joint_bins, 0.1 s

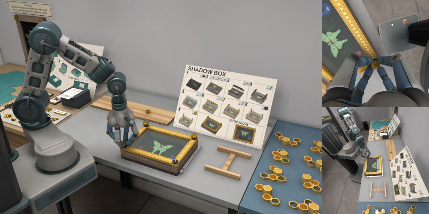R joints -82 123 15 123 0 43 -162, 326 -44 83, 0 0 -100, -51 86 0, 24, tips 0 -21 158, 21 0 158, 0 22 158, -21 0 157. Torso joints 575. Base. Camera -345 -940 846, 62 62 -48, 69 -72 -4

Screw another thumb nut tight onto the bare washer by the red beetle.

131 126 127 130 128 128 144 10 128 128 128 128 128 128 128 127 128 130 128 128 128 128 128 128
